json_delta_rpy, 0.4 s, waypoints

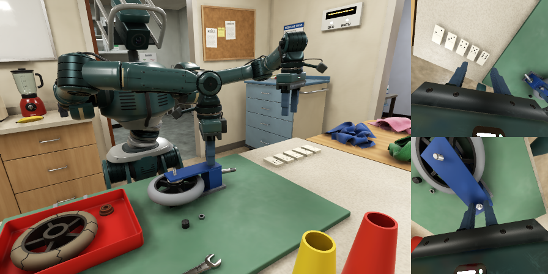R 461 75 101, -1 0 -100, -92 38 0, 20. L 458 386 194, 1 0 -100, 27 -96 0, 53. Base. Camera 970 -215 360, -83 46 -31, 49 87 -5

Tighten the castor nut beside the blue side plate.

{"right": {"position": {"x": -0.2, "y": -0.2, "z": -0.1}, "rotation": {"roll": 0.3, "pitch": 0.0, "yaw": 55.1}}, "left": {"position": {"x": 0.1, "y": -0.2, "z": 0.0}}, "base": {"forward": 0.0, "left": -0.1, "turn_left": 0.0}}
